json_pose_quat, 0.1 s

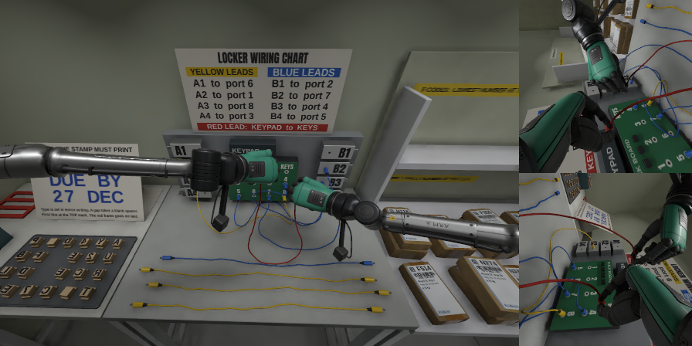R 544 -107 176, 79 13 -60, 10 94 33, 2, tips 14 34 124, 16 57 126, 7 44 68, -10 41 61, -22 40 55. L 539 -5 263, 80 3 -61, -4 100 0, 2, tips 14 -35 124, 16 -59 125, 7 -44 68, -10 -41 61, -22 -40 55. Base. Head 0 36. Camera 111 0 610, 78 0 -63, 0 -100 0
{"right": {"position": [0.544, -0.107, 0.176], "rotation": [0.431, 0.119, 0.885, 0.130], "gripper": 0.002, "thumb": [0.014, 0.034, 0.124], "index": [0.016, 0.057, 0.126], "middle": [0.007, 0.044, 0.068], "ring": [-0.010, 0.041, 0.061], "little": [-0.022, 0.040, 0.055]}, "left": {"position": [0.539, -0.005, 0.263], "rotation": [0.444, -0.018, 0.896, 0.011], "gripper": 0.002, "thumb": [0.014, -0.035, 0.124], "index": [0.016, -0.059, 0.125], "middle": [0.007, -0.044, 0.068], "ring": [-0.010, -0.041, 0.061], "little": [-0.022, -0.040, 0.055]}, "base": [0.000, 0.000, 0.000], "head": [0.000, 0.627]}

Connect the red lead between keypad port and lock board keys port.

{"right": {"position": [0.558, -0.096, 0.176], "rotation": [0.432, 0.089, 0.885, 0.148], "gripper": 0.000, "thumb": [0.014, 0.039, 0.123], "index": [0.017, 0.053, 0.125]}, "left": {"position": [0.555, -0.014, 0.262], "rotation": [0.444, 0.007, 0.896, -0.002], "gripper": 0.000, "thumb": [0.015, -0.039, 0.123], "index": [0.017, -0.055, 0.124], "middle": [0.007, -0.044, 0.069], "ring": [-0.010, -0.040, 0.061], "little": [-0.021, -0.040, 0.055]}, "head": [0.002, 0.627]}
